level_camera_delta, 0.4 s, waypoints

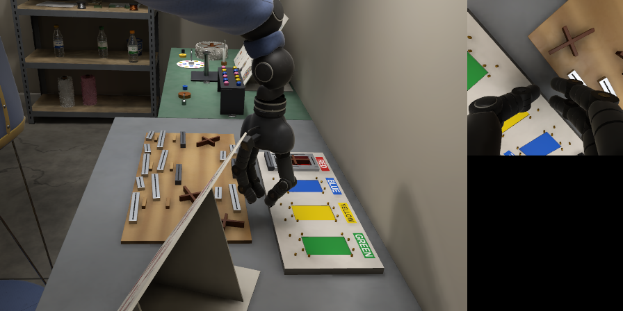R 82 498 858, 0 100 1, -79 0 62, 13, tips 0 -18 177, 15 17 178, -15 17 178. Base. Camera 561, 2 43 90, 100 -4 0

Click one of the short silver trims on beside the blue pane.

R425503562500444501499t500500500i500500500m500500499 B500500500
